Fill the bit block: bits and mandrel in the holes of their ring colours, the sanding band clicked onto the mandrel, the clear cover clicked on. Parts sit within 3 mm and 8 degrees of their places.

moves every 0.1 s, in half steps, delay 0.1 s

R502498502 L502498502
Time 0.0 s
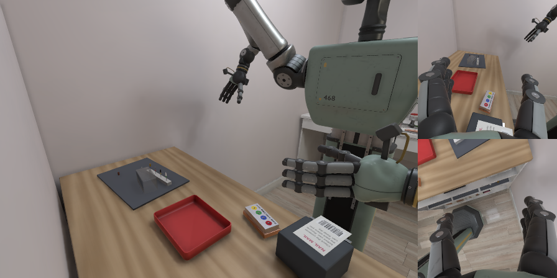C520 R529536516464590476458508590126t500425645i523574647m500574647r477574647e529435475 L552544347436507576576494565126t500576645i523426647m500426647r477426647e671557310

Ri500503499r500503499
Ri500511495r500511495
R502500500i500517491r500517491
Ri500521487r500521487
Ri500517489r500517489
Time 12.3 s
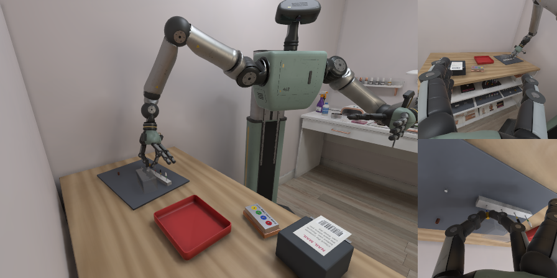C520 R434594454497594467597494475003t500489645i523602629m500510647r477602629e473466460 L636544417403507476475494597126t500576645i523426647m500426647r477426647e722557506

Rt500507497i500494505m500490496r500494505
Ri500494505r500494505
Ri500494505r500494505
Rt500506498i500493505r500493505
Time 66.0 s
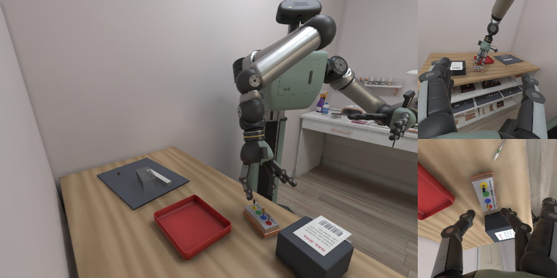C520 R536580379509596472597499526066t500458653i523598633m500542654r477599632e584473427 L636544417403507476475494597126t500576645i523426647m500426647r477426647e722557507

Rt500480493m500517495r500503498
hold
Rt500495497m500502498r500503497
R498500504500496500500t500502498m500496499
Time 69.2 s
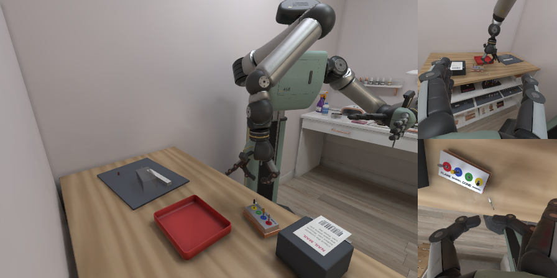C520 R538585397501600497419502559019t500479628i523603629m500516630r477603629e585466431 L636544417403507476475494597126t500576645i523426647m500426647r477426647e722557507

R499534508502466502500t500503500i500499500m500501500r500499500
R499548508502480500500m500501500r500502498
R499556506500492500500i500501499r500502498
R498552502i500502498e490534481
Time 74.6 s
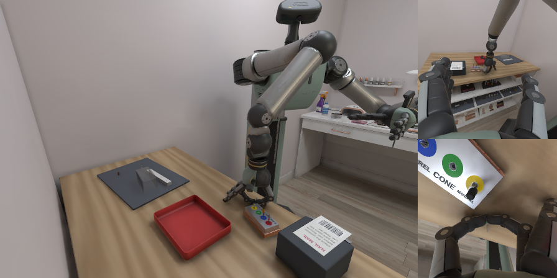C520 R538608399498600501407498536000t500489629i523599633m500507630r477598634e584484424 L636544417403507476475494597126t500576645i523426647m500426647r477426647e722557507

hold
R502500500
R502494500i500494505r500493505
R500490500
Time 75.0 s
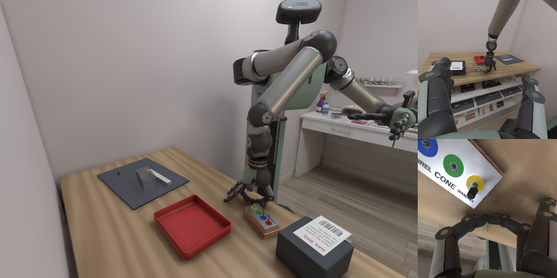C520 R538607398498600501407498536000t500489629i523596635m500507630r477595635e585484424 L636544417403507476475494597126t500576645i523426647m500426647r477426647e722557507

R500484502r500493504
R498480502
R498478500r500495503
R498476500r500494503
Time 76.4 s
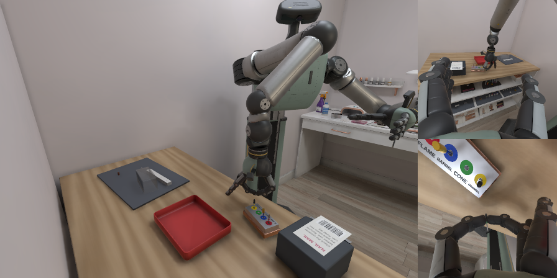C520 R538597398500600500407500536000t500489629i523591638m500507630r477582643e585476427 L636544417403507476475494597126t500576645i523426647m500426647r477426647e722557507

R476432504
R454430504
R424452507
R403478511e431488470
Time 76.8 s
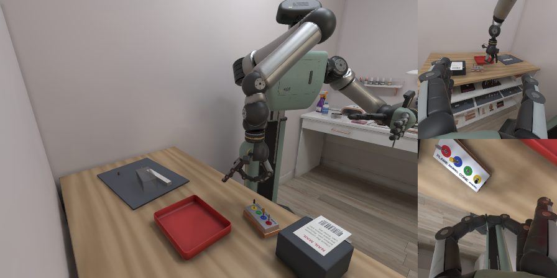C520 R533583399500600500407500537000t500489629i523591638m500507630r477582643e583467430 L636544417403507476475494597126t500576645i523426647m500426647r477426647e722557507

R389494512e416498463
R391498512e419506465
R403500517499506508500e450512476
R419498519498514518500e483516488
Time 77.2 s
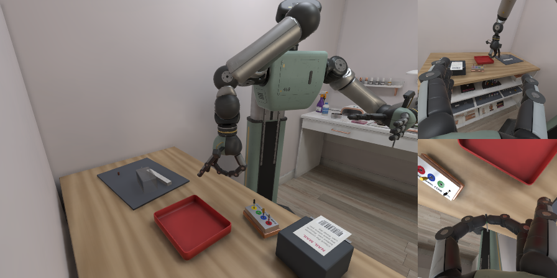C520 R511581401501600500407500537000t500489629i523591638m500507630r477582643e567466423 L636544417403507476475494597126t500576645i523426647m500426647r477426647e722557507

R440500522497522528500e526520498
R452500522495528537500e553528505
R456500522494530541500e567534510
R456500524490530541500
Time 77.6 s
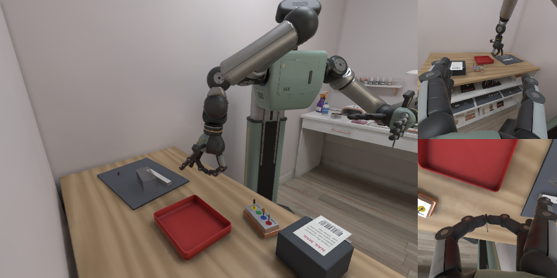C520 R496581405482598499415485550000t500489629i523591638m500507630r477582643e569470422 L636544417403507476475494597126t500576645i523426647m500426647r477426647e722557507

R458502526488528539500
R458502528488528539500
R459502530486528539500
R459504532481526538500e543546512
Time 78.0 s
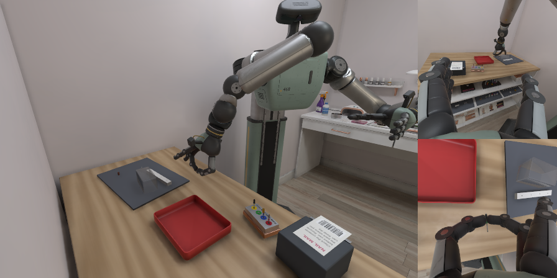C520 R487581410454589497436468570000t500489629i523591638m500507630r477582643e583480424 L636544417403507476475494597126t500576645i523426647m500426647r477426647e722557507

R459504532479524538500e525526508
R459502532480524540500e516522505
R459502532478522540500e508532499
R459504532475520538500e506548495
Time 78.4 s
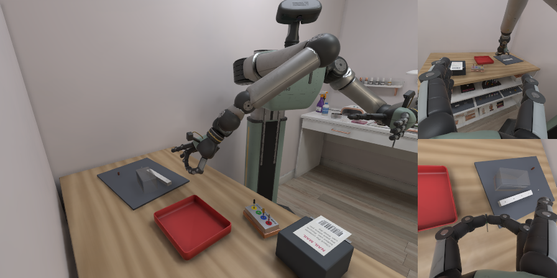C520 R478581416430572496460465585000t500489629i523591638m500507630r477582643e589487426 L636544417403507476475494597126t500576645i523426647m500426647r477426647e722557507

R457504530473520539500e508568495
R457502530471518539500e510584499
R457502532469514539500e506594501 Le498500496
R455502532469512539500e496598502
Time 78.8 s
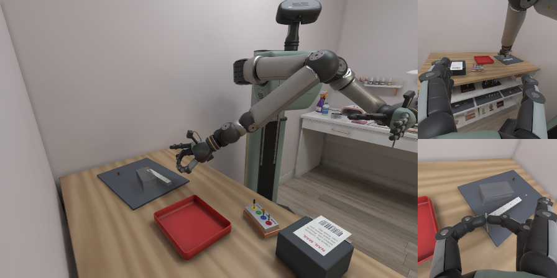C520 R468581422413548495481475595000t500489629i523591638m500507630r477582643e590500425 L636544417403507476475494597126t500576645i523426647m500426647r477426647e722557507

R455506532469510539500
R457508530471508535500
R457514530482506522500
R458520528491504511500
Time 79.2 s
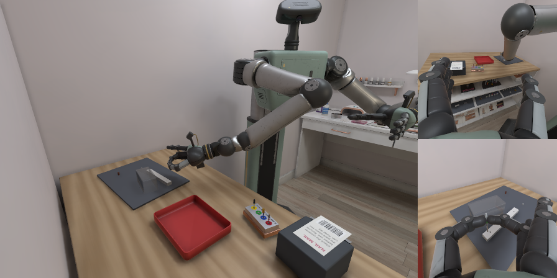C520 R459582428403522494492494600000t500489629i523591638m500507630r477582643e588521426 L636544417403507476475494597126t500576645i523426647m500426647r477426647e722557507

R474526518
R491526509
R500518502
R500510500
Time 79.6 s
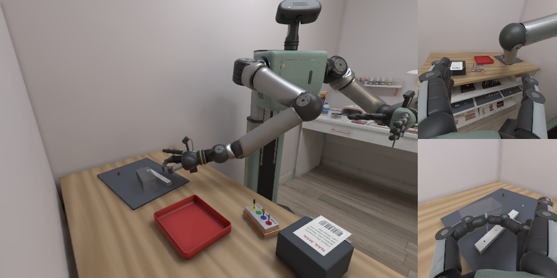C520 R454587432402517495494498600000t500489629i523591638m500507630r477582643e584530426 L636544417403507476475494597126t500576645i523426647m500426647r477426647e722557507

hold
hold
Rm500495497
R500500502
hold
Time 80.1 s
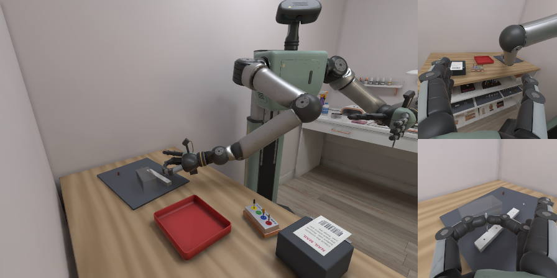C520 R454589432402518495494498600000t500489629i523591638m500507630r477582643e583531426 L636544417403507476475494597126t500576645i523426647m500426647r477426647e722557507

hold
hold
hold
R500500502
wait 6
R501506494500498502500
R505512488498498504500
R505514489
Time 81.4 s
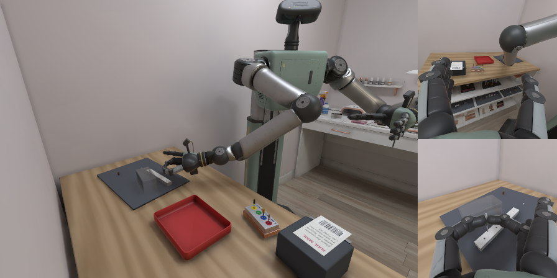C520 R455589431402517494494498600000t500489629i523591638m500507630r477582643e584532427 L636544417403507476475494597126t500576645i523426647m500426647r477426647e722557507

R500514498e496504498
R498512500e494502497
R498506502
hold
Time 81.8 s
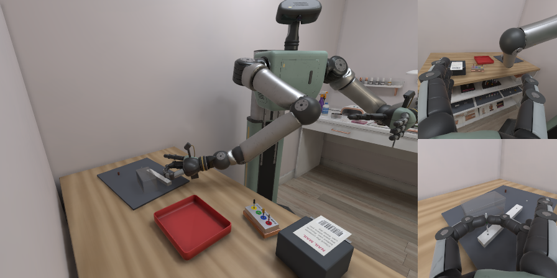C520 R455592429401516494494498600000t500489629i523591638m500507630r477582643e583534427 L636544417403507476475494597126t500576645i523426647m500426647r477426647e722557507

hold
hold
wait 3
R500504502500502500500
R500508502
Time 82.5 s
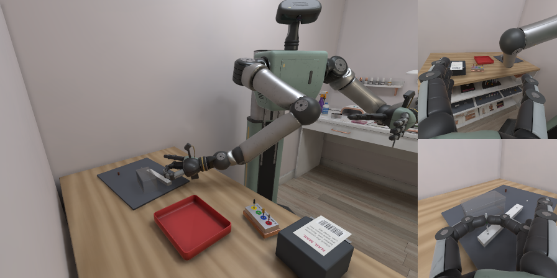C520 R455592429401516494494498600000t500489629i523591638m500507630r477582643e583534427 L636544417403507476475494597126t500576645i523426647m500426647r477426647e722557507

R500508502
R498506502
R498508502
R498508502
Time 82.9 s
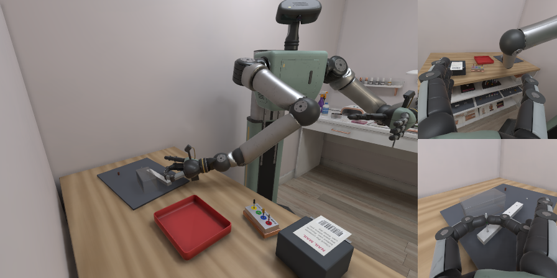C520 R455594430401516495494498600000t500489629i523591638m500507630r477582643e583535427 L636544417403507476475494597126t500576645i523426647m500426647r477426647e722557507

R498506500
R498504500
hold
R500504502
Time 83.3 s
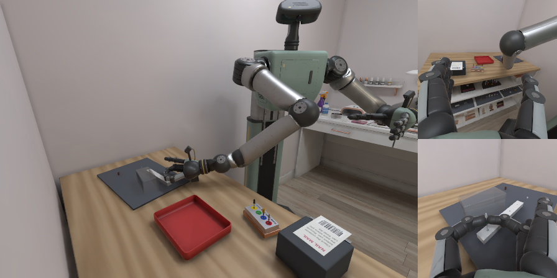C520 R455595429401516495494498600000t500489629i523591638m500507630r477582643e582536428 L636544417403507476475494597126t500576645i523426647m500426647r477426647e722557507

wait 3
Rt500501499m500497498
Rt500500499m500499500
Rt500499500m500501500
Rt500499500
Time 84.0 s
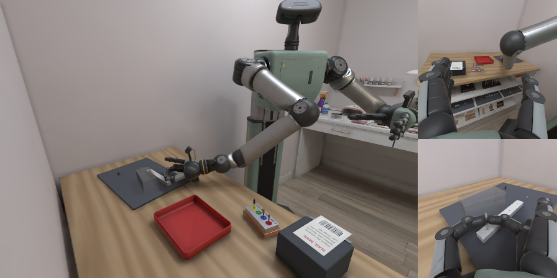C520 R456596430401516495494498600000t500489629i523591638m500507630r477582643e583536428 L636544417403507476475494597126t500576645i523426647m500426647r477426647e722557507

Rt500499500m500502500
Rt500498500m500502500
Rt500495500m500505500
hold
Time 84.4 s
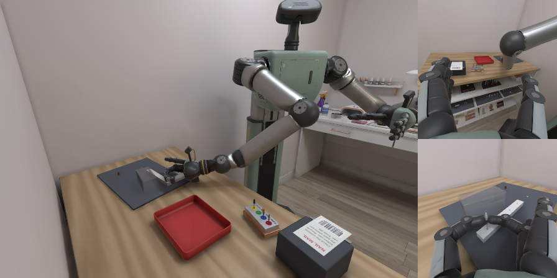C520 R456596430401516495494498600003t500488628i523591638m500508630r477582643e582536428 L636544417403507476475494597126t500576645i523426647m500426647r477426647e722557507

Rt500497500i500505496m500504500r500509495
Rt500499500i500507494r500512493
R498496502i500507494m500502500r500513492
R498492502i500507494r500511492
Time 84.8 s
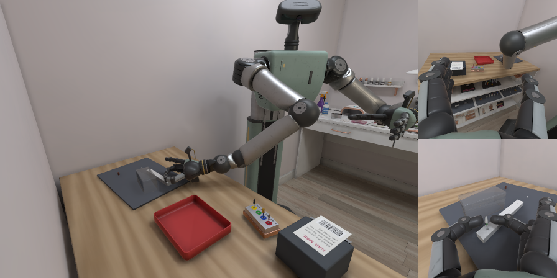C520 R456596430401516495494498600011t500484628i523594636m500513630r477589639e582536428 L636544417403507476475494597126t500576645i523426647m500426647r477426647e722557507

R498486500i500505496r500509493
R500478500i500504497
R500468502r500504497
R500460502
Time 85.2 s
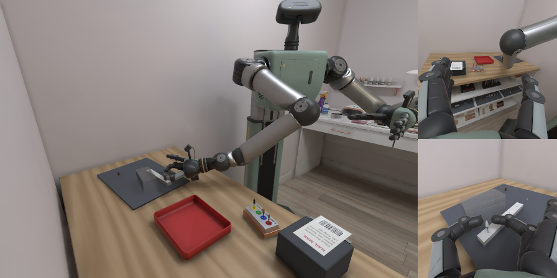C520 R455593429401516495494498600013t500484628i523602630m500514630r477600631e583534427 L636544417403507476475494597126t500576645i523426647m500426647r477426647e722557507

R498460500r500501499e505470491
R498464500e503472492
R498468502
R498474502r500502498
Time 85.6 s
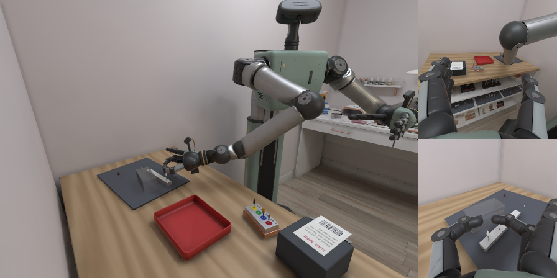C520 R456585429401516495494498600013t500484628i523603629m500514630r477601631e585528426 L636544417403507476475494597126t500576645i523426647m500426647r477426647e722557507

R498484500r500504497
hold
R500498502r500502498
hold
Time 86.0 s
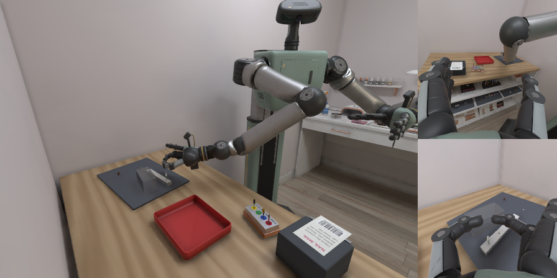C520 R455581430401516495494498600013t500484628i523602629m500514630r477602630e586526426 L636544417403507476475494597126t500576645i523426647m500426647r477426647e722557507

hold
Rt500498503m500502503
Rt500486513m500514512
Rt500467518m500536518
Rt500452515m500549514
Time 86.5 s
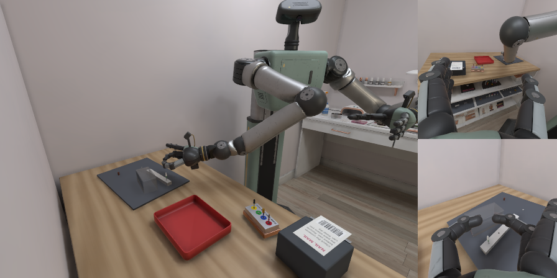C520 R456581430401516495494498600019t500481633i523602629m500518635r477603629e586526426 L636544417403507476475494597126t500576645i523426647m500426647r477426647e722557507

Rt500456506m500544504
Rm500528498
Rt500483496
hold
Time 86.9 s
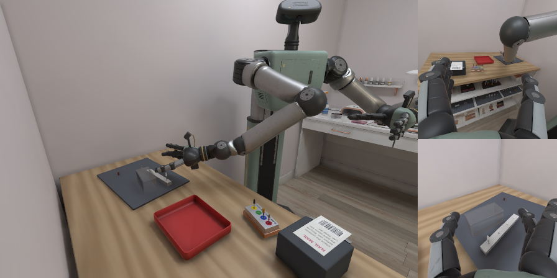C520 R456581430401516495494498600119t500433647i523602629m500569648r477603629e586526426 L636544417403507476475494597126t500576645i523426647m500426647r477426647e722557507

hold
R498500500492500497500t500501500m500499500
R498500500483500491500t500510500m500495500
R500498502477502486500t500513500m500492500
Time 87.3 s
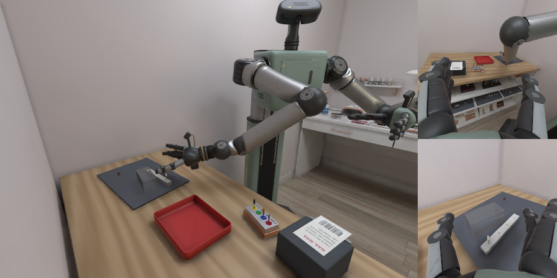C520 R456581429401516494494501600126t500426645i523602629m500574647r477603629e586525426 L636544417403507476475494597126t500576645i523426647m500426647r477426647e722557507

R500498504472502482500m500490499
R498498502466504479500t500508499m500490499e484458481
R498498502460506476500t500506500m500489500
R500498500457508474500t500505500m500489500
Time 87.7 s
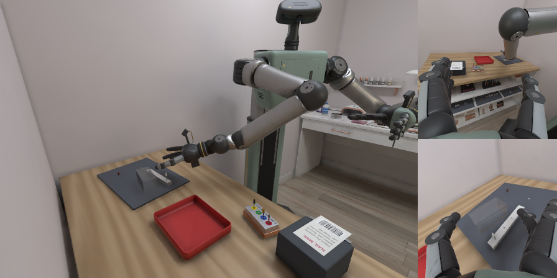C520 R455581430404527491497521598105t500439645i523602629m500562647r477603629e584519423 L636544417403507476475494597126t500576645i523426647m500426647r477426647e722557507

R500500502459508474500t500505500m500489500e470448479
R500498502461510473500t500506500m500489500
R498500502461512471500t500507499m500489500
R498500502461514471500t500507499m500488500
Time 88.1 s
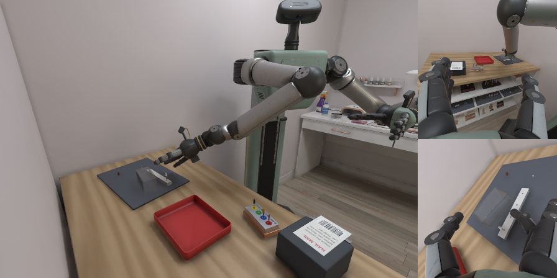C520 R456581430410542486510549587086t500445645i523602629m500549647r477603629e578508418 L636544417403507476475494597126t500576645i523426647m500426647r477426647e722557507

R500500502463514471500t500508500m500488500
R500500502463516469500t500508500m500488500e461452490
R498500502465518469500t500509500m500488500
R500500500467520469500t500509500m500488500
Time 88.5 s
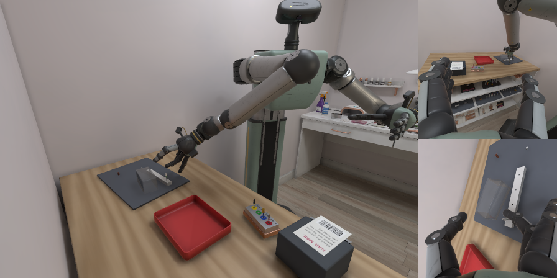C520 R455581430420557481531567568065t500453645i523602629m500535647r477603629e569497415 L636544417403507476475494597126t500576645i523426647m500426647r477426647e722557507

R500500502469520469500t500509500m500488500
R500500502469522469500t500510500m500488500
R498500502471522468500t500511500m500490500
R498502500471524468500t500512500m500495500
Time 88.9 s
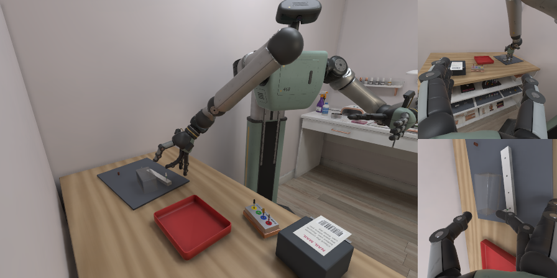C520 R456582430431569477556570544041t500463645i523602629m500521647r477603629e553481414 L636544417403507476475494597126t500576645i523426647m500426647r477426647e722557507

R500502502473526468500t500512500m500496500
R500502502475526466500t500512500
R498500502477526466500t500507500
R498502502479528466500t500503499i500499501m500493498r500497502
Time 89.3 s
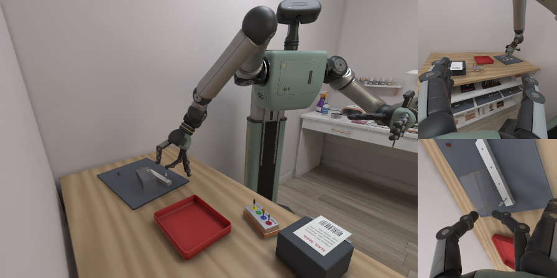C520 R456583431445579474578560517022t500476645i523602629m500515647r477603629e535468419 L636544417403507476475494597126t500576645i523426647m500426647r477426647e722557507

R498502504479528466500t500502500i500500499m500499500r500499500
R500502504481530466500t500505500m500501500r500501499
R500502504483530465500t500503499i500500499m500499499r500501499e437474538
R498504502485530467500t500505498i500499501m500493497r500498502
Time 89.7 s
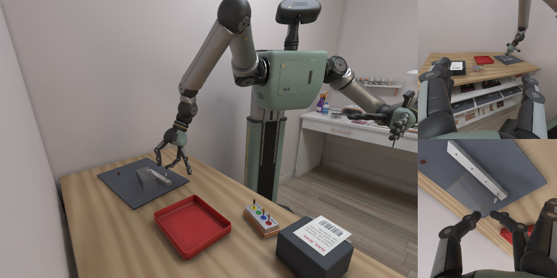C520 R456584431461587471592538491015t500480645i523600631m500513646r477601630e518460426 L636544417403507476475494597126t500576645i523426647m500426647r477426647e722557506

R498504502487530467500t500502500i500504497m500502500r500501500
R500504504491530467500t500502500i500504496m500499500r500500501
R500502504493528470500t500504499i500500499m500497499r500496504
R500502504494522476500t500500501i500504496m500503501r500499500
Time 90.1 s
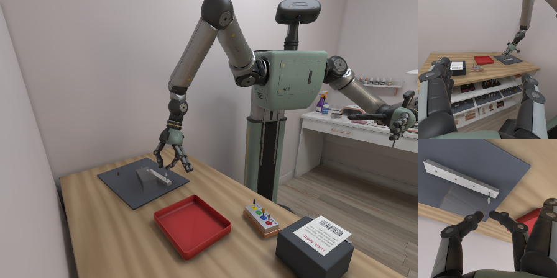C520 R456586432477593470593512467010t500484644i523600632m500511645r477603629e507457433 L636544417403507476475494597126t500576645i523426647m500426647r477426647e722557506

R500502504494518480500i500502498r500501499
R500502502497514484500i500502498m500505502
R500500502499510490500i500502498
R500498502499506494500i500502498r500503497
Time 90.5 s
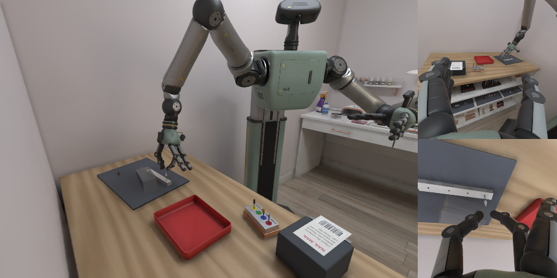C520 R456586432487594469588496453012t500484645i523597634m500513646r477600632e500456438 L636544417403507476475494597126t500576645i523426647m500426647r477426647e722557506

Ri500504497
hold
Rr500504497
Ri500504496
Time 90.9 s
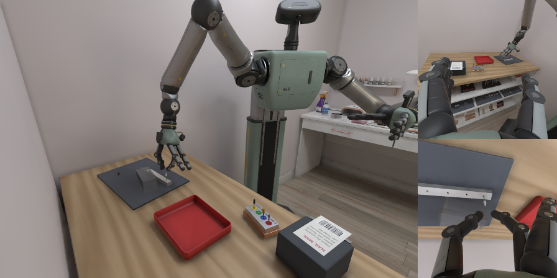C520 R456586432489594469587494450013t500483645i523597634m500514647r477600632e500456438 L636544417403507476475494597126t500576645i523426647m500426647r477426647e722557506

Ri500504496r500502498
hold
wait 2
R502498504
Re497496506
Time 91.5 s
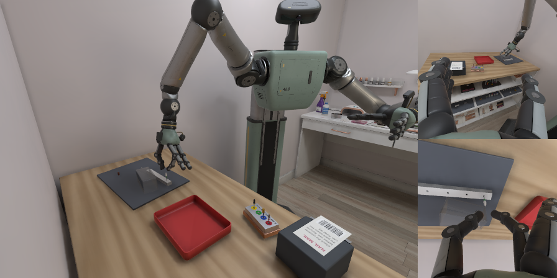C520 R456586432489594469587494451013t500483645i523599633m500514647r477603629e500456438 L636544417403507476475494597126t500576645i523426647m500426647r477426647e722557506

hold
R500498502
hold
hold
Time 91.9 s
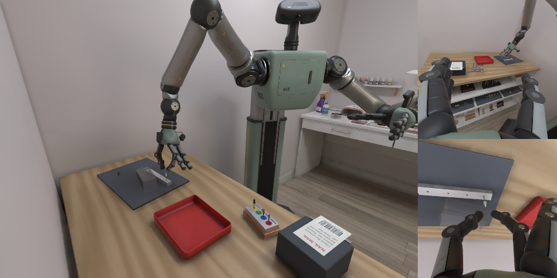C520 R456586432489594469587494451013t500483645i523599633m500514647r477603629e499456439 L636544417403507476475494597126t500576645i523426647m500426647r477426647e722557506

hold
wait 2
R500506504
R499516506
R497526506
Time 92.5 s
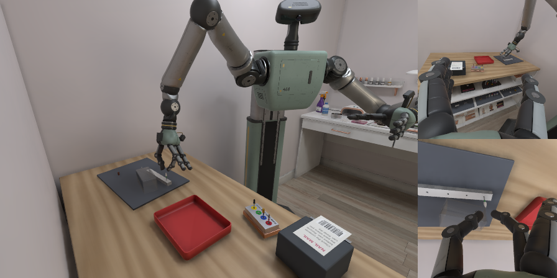C520 R456588432489594469587494451013t500483645i523599633m500514647r477603629e499456439 L636544417403507476475494597126t500576645i523426647m500426647r477426647e722557506

R498530504
R500526502
R500518502
R500510502
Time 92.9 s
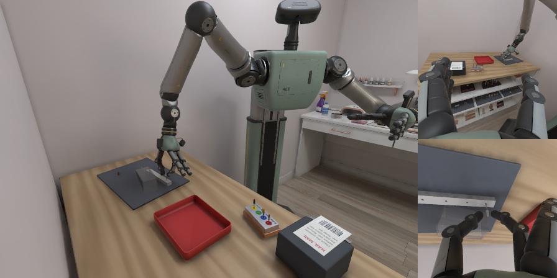C520 R455594433489594469587494451013t500483645i523599633m500514647r477603629e495461439 L636544417403507476475494597126t500576645i523426647m500426647r477426647e722557506

R502504502
hold
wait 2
Rt500504500m500496500
Rt500506500m500495500
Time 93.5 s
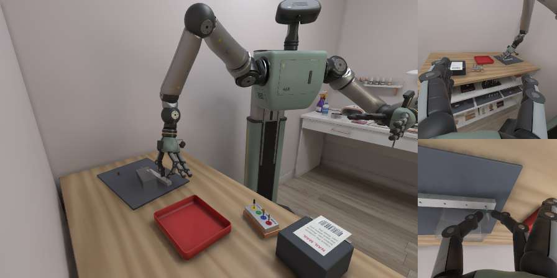C520 R456595432489594469587494451013t500484645i523599633m500514647r477603629e494462438 L636544417403507476475494597126t500576645i523426647m500426647r477426647e722557506

Rm500495500
Rt500506500m500495500
Rt500503500m500497500
Rt500503498i500503497m500494497r500499501
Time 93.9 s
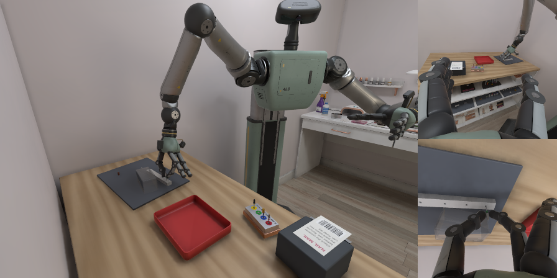C520 R456595432489594469587494451003t500489646i523599633m500510647r477603629e494462438 L636544417403507476475494597126t500576645i523426647m500426647r477426647e722557506

Rt500506497i500500499m500489495r500494505
Ri500496503m500489495
Rt500507497i500495504r500494505
Ri500496503r500494505
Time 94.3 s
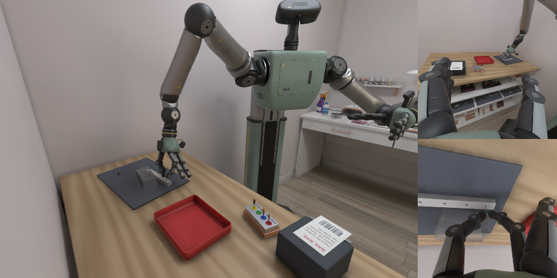C520 R456595432489594469587494451002t500489645i523594637m500509647r477598633e494462438 L636544417403507476475494597126t500576645i523426647m500426647r477426647e722557506

Ri500497502r500494505
Rr500493505
hold
R500496502
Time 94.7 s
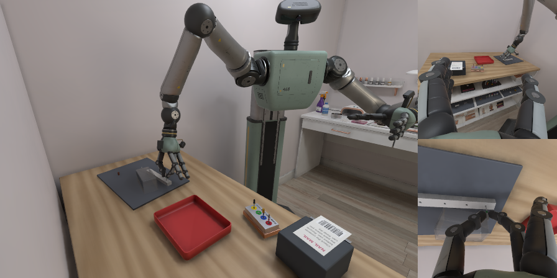C520 R456595432489594469587494451002t500489645i523587641m500509647r477591639e494462438 L636544417403507476475494597126t500576645i523426647m500426647r477426647e722557506

R500492502i500502499r500496502
R500482502
R500472502r500496502
R502466502r500495503
